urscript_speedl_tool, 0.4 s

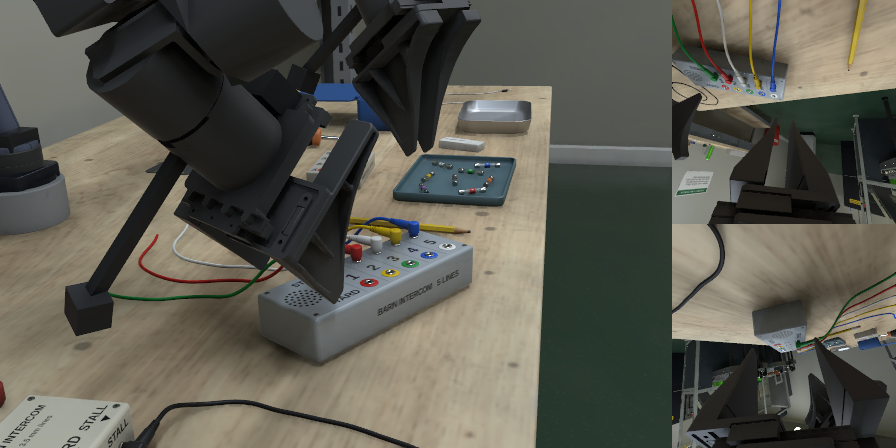R -40 211 486, 50 70 51, -69 -3 72, 75. L 62 158 641, 36 80 -48, 77 3 63, 18. Camera 272, -1 34 94, 100 4 0

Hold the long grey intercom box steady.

speedl(in_tool([-0.004, -0.003, 0.089, 0.01, -0.40, -0.04]), a=5) # right
rq_move(0) # right
speedl(in_tool([0.000, 0.000, 0.000, 0.00, 0.00, 0.00]), a=5) # left
rq_move(193) # left
